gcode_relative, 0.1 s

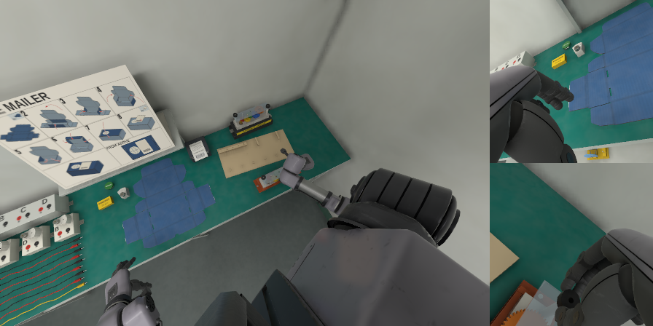R 191 -460 911, 1 1 -100, -34 -94 -1, 17, tips 15 31 123, 22 62 124, 5 63 125, -12 42 56, -28 40 51. L 381 347 1005, 0 0 -100, -100 0 0, 96, tips 15 12 123, 26 -105 124, 5 -106 125, -16 -106 122, -40 -102 103. Base. Camera 198 -42 1729, 24 -27 -93, -74 -67 0

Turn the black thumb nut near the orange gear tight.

T1 G91 G1 X0.0 Y0.0 Z0.0 A0.1 B-0.1 C-6.0 S2.4
T1 M100 (thumb) -0.8 -5.1 1.8
T1 M100 (index) 0.1 2.1 0.8
T1 M100 (middle) 0.0 4.2 1.4
T1 M100 (ring) -0.1 0.9 -0.4
